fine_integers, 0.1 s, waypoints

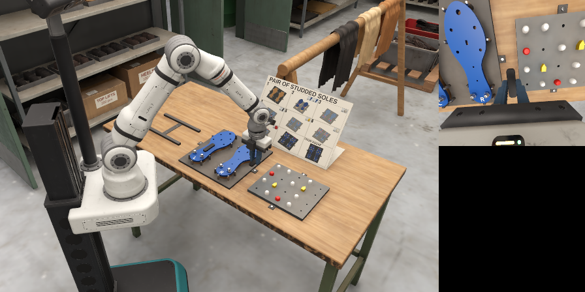R 568 68 90, 1 0 -100, 64 -77 1, 17. Base. Camera 228 -1059 1022, 14 79 -59, 99 -17 0
56840,6755,8997,29500,10683,95,1678,0,0,0

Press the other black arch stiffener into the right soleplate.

51702,12863,8895,29497,10852,170,0,-40,-3,-6
